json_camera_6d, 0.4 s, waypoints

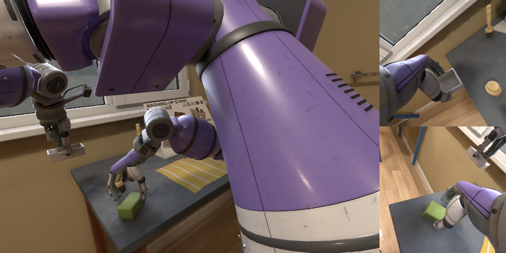R -167 191 508, 8 97 21, -98 4 21, 62, tips 15 9 124, 24 85 125, 7 86 125, -10 40 66. L -370 65 548, 8 97 21, 64 11 -76, 53, tips 15 -12 124, 23 -80 125, 6 -81 125, -10 -43 56. Base. Camera 329, -8 -97 -21
{"right": {"position": [-0.167, 0.191, 0.508], "rotation": [-0.200, 0.222, -0.954, -0.976, 0.038, 0.213], "gripper": 0.062, "thumb": [0.015, 0.009, 0.124], "index": [0.024, 0.085, 0.125], "middle": [0.007, 0.086, 0.125], "ring": [-0.010, 0.040, 0.066]}, "left": {"position": [-0.370, 0.065, 0.548], "rotation": [0.765, -0.199, 0.612, 0.638, 0.113, -0.761], "gripper": 0.053, "thumb": [0.015, -0.012, 0.124], "index": [0.023, -0.080, 0.125], "middle": [0.006, -0.081, 0.125], "ring": [-0.010, -0.043, 0.056]}, "base": [0.000, 0.000, 0.000]}

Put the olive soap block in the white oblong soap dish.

{"right": {"position": [-0.166, 0.213, 0.514], "rotation": [-0.200, 0.222, -0.954, -0.976, 0.039, 0.214], "gripper": 0.062, "thumb": [0.015, 0.009, 0.124], "index": [0.024, 0.085, 0.125], "middle": [0.007, 0.086, 0.125], "ring": [-0.010, 0.040, 0.067]}, "left": {"position": [-0.370, 0.065, 0.548], "rotation": [0.765, -0.199, 0.612, 0.638, 0.113, -0.761], "gripper": 0.038, "thumb": [0.016, -0.027, 0.123], "index": [0.023, -0.072, 0.125], "middle": [0.006, -0.073, 0.123], "ring": [-0.010, -0.042, 0.057]}, "base": [0.000, 0.000, 0.000]}
